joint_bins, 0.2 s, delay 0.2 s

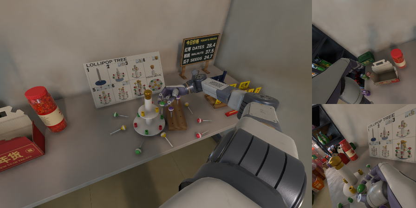R joints 2 70 -9 60 150 -77 -26, 451 -502 142, -8 92 -39, 100 8 0, 13, tips 15 27 125, 15 64 126, 7 45 63, -10 42 56, -22 42 51. L joints 117 18 -74 67 76 -98 47, 624 80 547, 0 0 -100, -100 0 0, 96, tips 15 12 123, 21 -106 124, 4 -106 125, -13 -107 122, -28 -104 102. Torso joints 693. Base. Head -48 42. Camera 106 -63 631, 50 -56 -67, -75 -66 0

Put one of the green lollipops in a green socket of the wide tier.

129 123 133 125 121 125 128 0 128 128 128 128 128 128 128 128 128 128 128 128 128 128 128 128 128 128 128 128 128 128 255 128 128 128 128 128 128 128 128 128 128 128 128 128 128 128 128 128 128 128 128 128
